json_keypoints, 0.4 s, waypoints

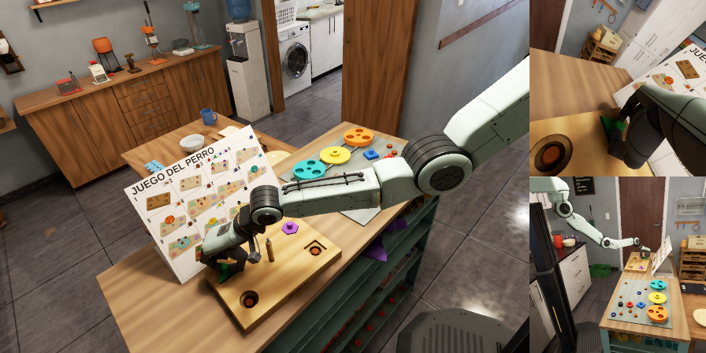R 768 314 942, 6 0 -100, 97 25 6, 4, tips 22 39 128, 24 70 130, 8 54 76, -13 52 67. Base. Camera 388 665 1590, 42 -69 -59, -89 -43 -13
{"arm": {"points": [760.6, 314.2, 1061.5, 756.6, 311.0, 941.0, 780.0, 317.2, 942.5], "thumb": [22.4, 38.7, 128.2], "index": [24.2, 70.1, 130.3], "middle": [8.3, 54.2, 76.2], "ring": [-13.4, 52.3, 66.9]}, "base": [0.0, 0.0, 0.000]}

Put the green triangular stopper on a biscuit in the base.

{"arm": {"points": [760.8, 314.4, 1059.1, 755.7, 310.9, 938.5, 781.6, 317.8, 940.2], "thumb": [22.4, 37.6, 128.3], "index": [24.0, 72.4, 130.9], "middle": [8.3, 53.4, 76.7], "ring": [-13.4, 52.3, 66.8]}, "base": [-0.2, 0.0, 0.000]}
